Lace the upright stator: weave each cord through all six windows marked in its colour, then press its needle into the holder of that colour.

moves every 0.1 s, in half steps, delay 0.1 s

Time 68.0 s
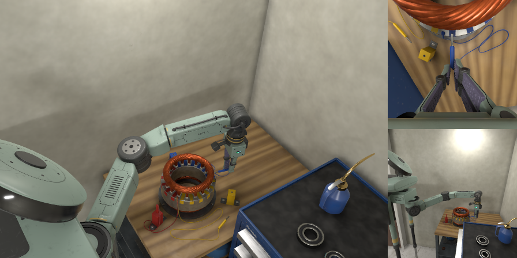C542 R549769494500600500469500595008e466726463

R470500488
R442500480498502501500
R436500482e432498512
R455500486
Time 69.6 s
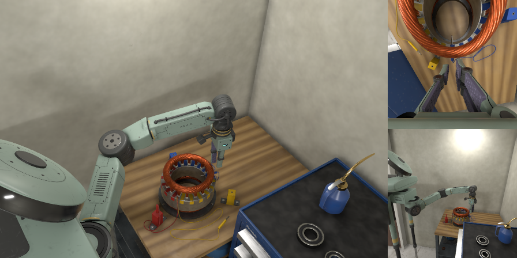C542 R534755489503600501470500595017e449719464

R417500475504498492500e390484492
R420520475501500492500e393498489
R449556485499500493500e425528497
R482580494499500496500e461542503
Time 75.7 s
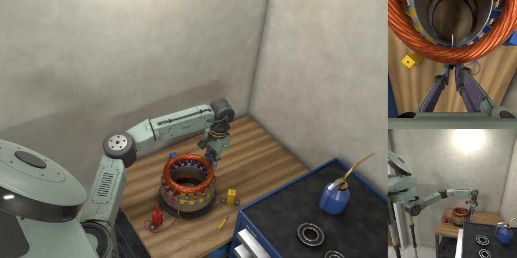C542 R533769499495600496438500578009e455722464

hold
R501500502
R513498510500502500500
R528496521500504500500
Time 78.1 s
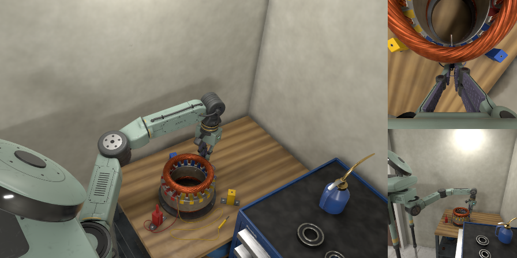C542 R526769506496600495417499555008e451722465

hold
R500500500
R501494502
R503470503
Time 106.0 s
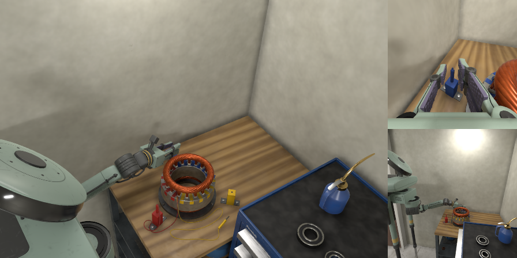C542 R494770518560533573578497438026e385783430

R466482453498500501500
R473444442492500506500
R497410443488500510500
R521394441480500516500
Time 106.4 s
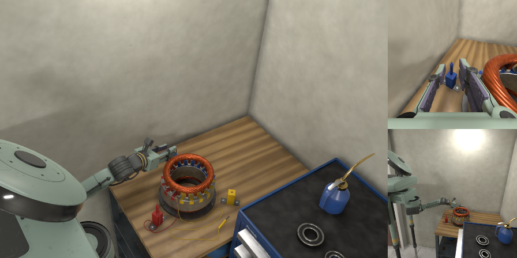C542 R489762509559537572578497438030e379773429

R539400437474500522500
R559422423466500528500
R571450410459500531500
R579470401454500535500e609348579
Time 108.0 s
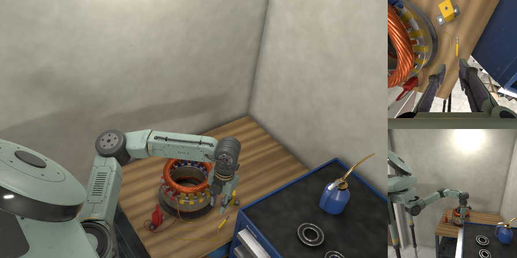C542 R537768447498600498581500442030e450722465

R510578487497500503500e509536505
R505542493e503522503
Re503506500
R500500500
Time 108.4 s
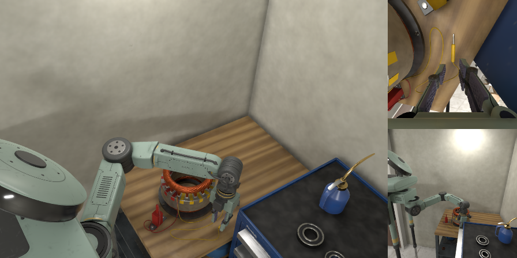C542 R539785445496600495581501442030e453731466

hold
hold
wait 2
R501498502
hold
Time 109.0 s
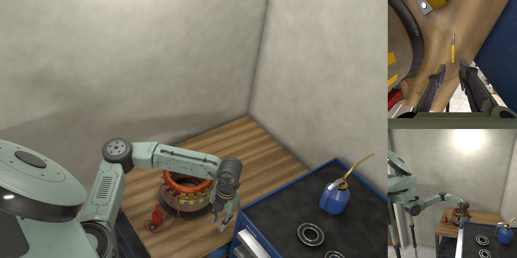C542 R539785445496600495581500442030e453731466

R500498500
hold
hold
R500522500500502500494
R500542497
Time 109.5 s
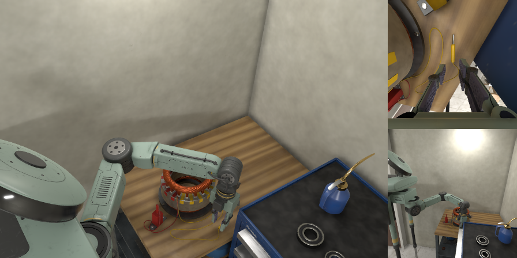C542 R539786445496600495581500441030e453731466

R500542497
R499528498499500498475
R500512500
R500506500
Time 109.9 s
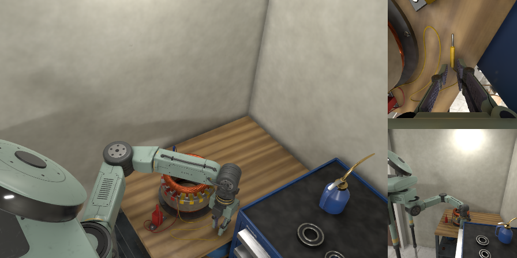C542 R539793445496600494581500441014e452735467

hold
hold
hold
R500498500
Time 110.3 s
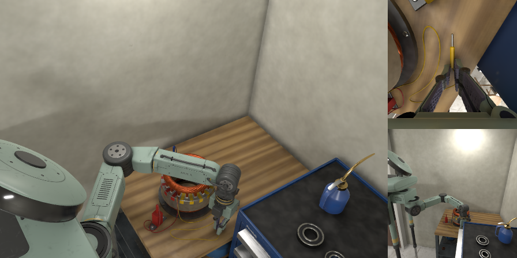C542 R539793445496600494581500441008e452736467

R497474500
R492446496500498500500e497466497
R466420484500490500500e473450496
R437410474500480500500e447448495
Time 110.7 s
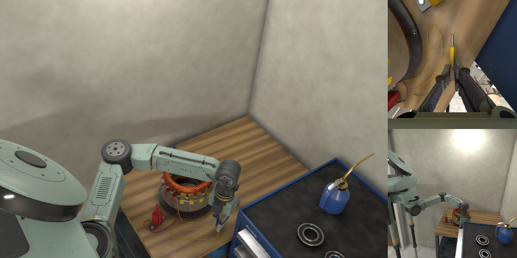C542 R536783443497600495582500443008e450730466

R412416469498472501500e424456492
R401430470498466501500e409466490
R387452482498462501500e388478483
R382470495498464501500e379488475
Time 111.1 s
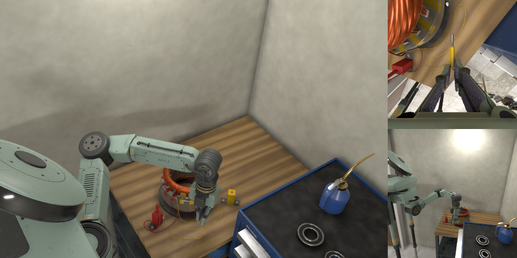C542 R519769438499600494592499460008e437723465

R406492515497470503500e400502476
R441506525498480504500e434506482
R472510520500490503500
hold
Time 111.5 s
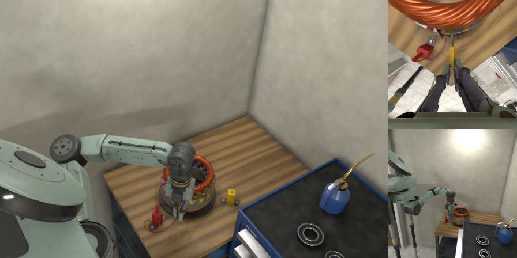C542 R502768441499600493598500478008e416723460

R498500501
hold
hold
hold
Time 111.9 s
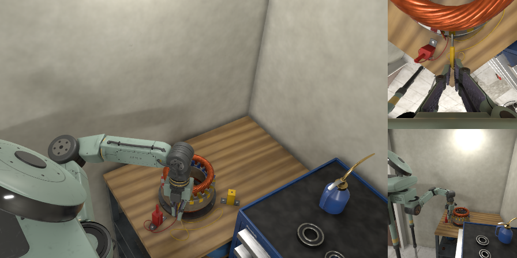C542 R502768441499600494598500479008e415723460

hold
R507502531506500498500
R513502560513500497500
R514502561
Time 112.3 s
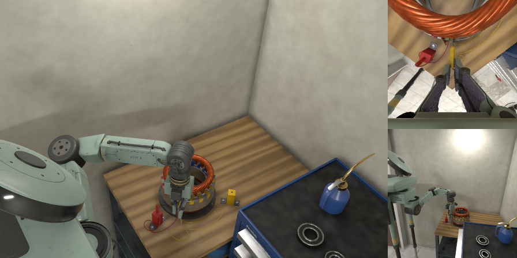C542 R503768447500600497598500479008e415723460

R511500545
R506500526
R502502512502500499510
R501502502502500499506
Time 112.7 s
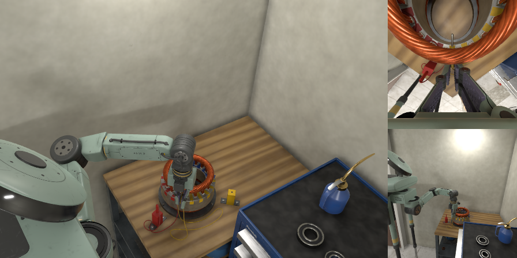C542 R504768453500600499598500479008e416724460

R500500500
Re500490497
R500496500
R499474496
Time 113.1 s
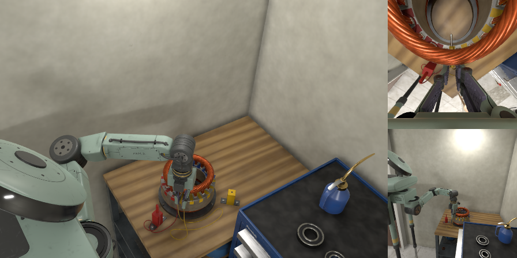C542 R504768453500600500598500479014e416723460

R498448494e505470493
R500434500498500501500e503440485
R504438515494498502503e506440485
R510458544491498502500e515470496
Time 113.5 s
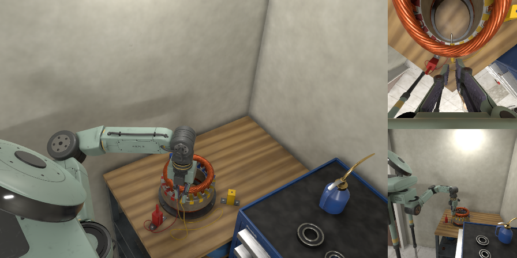C542 R504758453500600499598500479014e416717458

R517482571491500502500e525500508
R518502586491500502500e530516514
R519520580493500501500e531520516
R512554552494500502500e517532514
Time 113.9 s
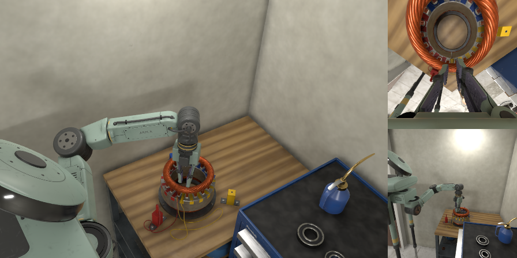C542 R508755468499600492598500479017e421714459

R503580516e502540512
R499562498500500500500e492532506
R500522497
hold
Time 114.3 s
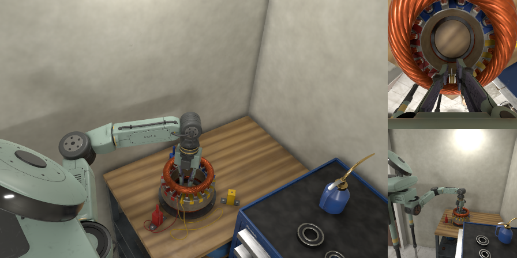C542 R508767472498599490598500479017e422721462

hold
R497512500500498500500
R496520498500496500483
R497518497
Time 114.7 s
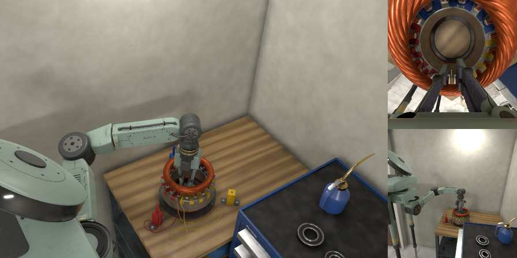C542 R508769471498599490598500481017e421722462

R499508498500498500500
R500502500
hold
hold
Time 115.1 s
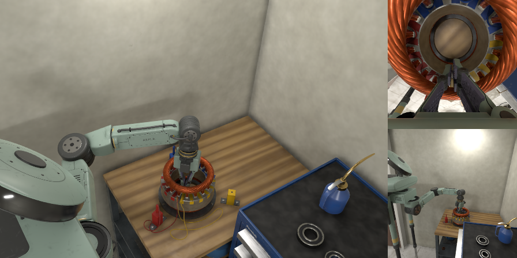C542 R508770471498599490598500482003e421723462

R501500502
R505498519
R509496536500498500500
R512496547e522498505
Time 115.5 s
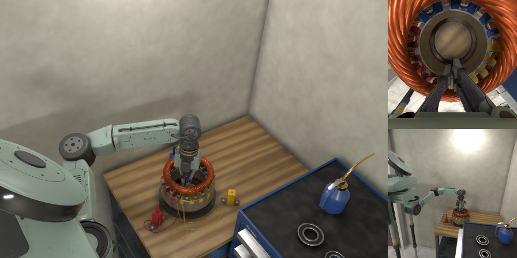C542 R509769475498599489598500482003e423723462

R513498551500498500500e521496504
R508500545500490500500
R504500533502480499500
R501500520503472500500
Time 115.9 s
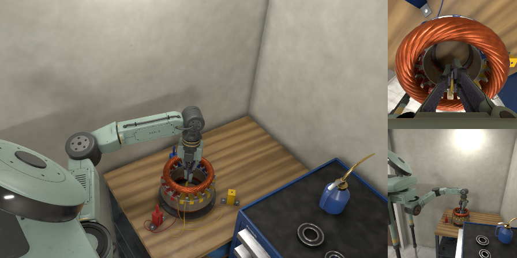C542 R511769483499599489599500487003e426723463

R496500511501466502500
R496500501500464500500e485490494
R495500497500466500500
R496500495500480500500
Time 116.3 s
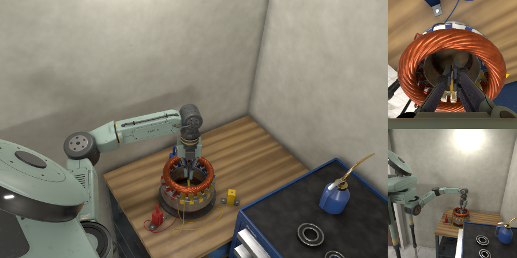C542 R510769485501599490599500514003e425721462

hold
hold
hold
hold
R506500464
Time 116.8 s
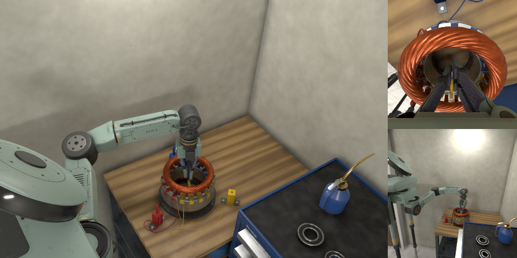C542 R510769485502599489599500517003e424721462

R511500431
R509500428e489494496
R507500448e492492496
R503500472
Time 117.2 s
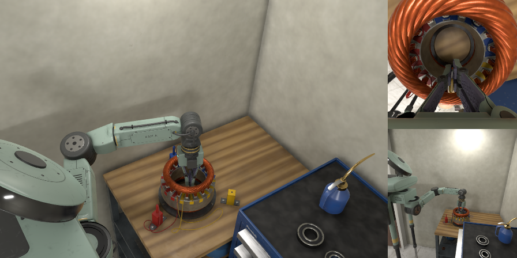C542 R511769473502599490599500517003e422720461

R503502487499500498510
R500500497499500498507
hold
hold
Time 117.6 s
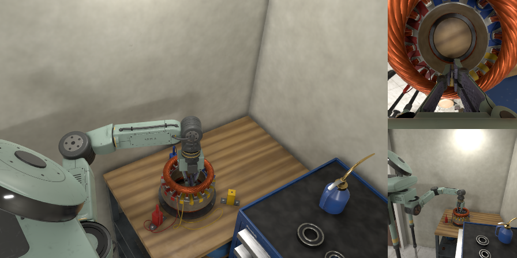C542 R512769471502599490599500517008e422721461

R500496500
R499470506
R500442510
R501430502504502502500e510456490
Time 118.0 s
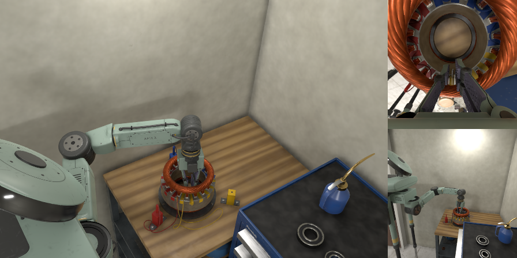C542 R512767471502599489599500517013e422720461

R503436482510502502509
R506454451513502503500
R510478427513502503500
R512502417514502501500e505472491
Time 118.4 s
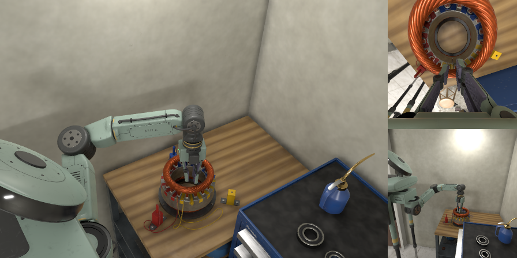C542 R513754465501600496599500516022e424710459

R511520419514502501500e508474491
R505552452511502501500e506498501
R502576483507502502500e502520509
R500562500504500502500
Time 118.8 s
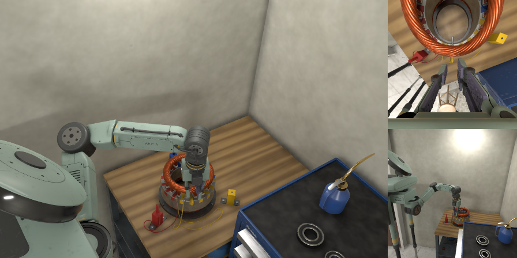C542 R515761452499600506599500514022e425709458

R500524500
hold
hold
R500510503
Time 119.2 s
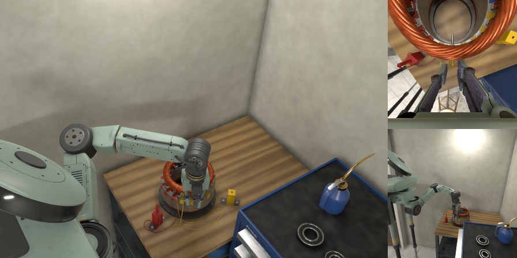C542 R515766452499600507599500514022e426710459

R500520503499500498478
R501518502
R501508502
R500502500
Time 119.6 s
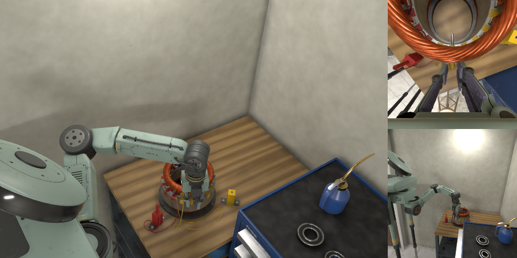C542 R515769452499600506599500514013e425712459

hold
hold
R500500497
R502498483
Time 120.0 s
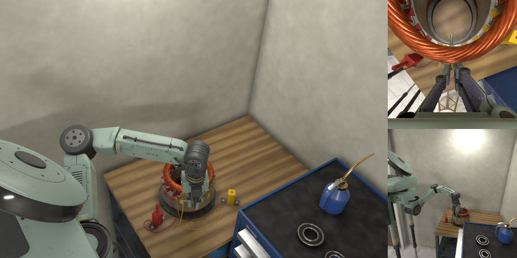C542 R515769452499600507599500514008e425712459

R503496466500502500500
R503496453e513484497
R508498450500500500500e520486499
R520500461500490500500e532502507
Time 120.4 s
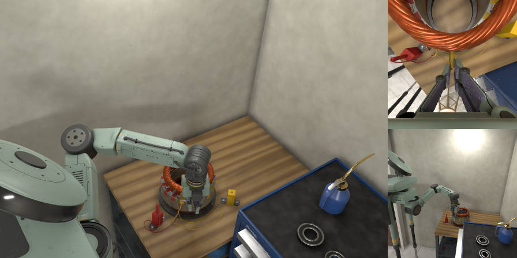C542 R515769445499600507599500513008e428709459

R534500475500480500500e547520516
R545500492498472501500
R551500505500466500500
R548500518500464500500
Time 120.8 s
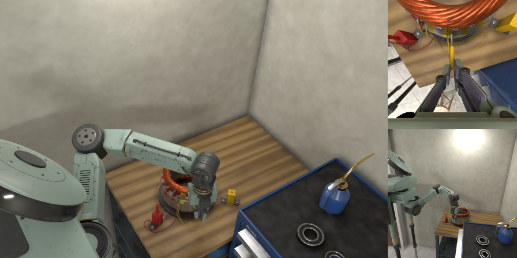C542 R523769441498600506596500528008e438711462

R542500523502466499500
R525500515502480499500
hold
hold
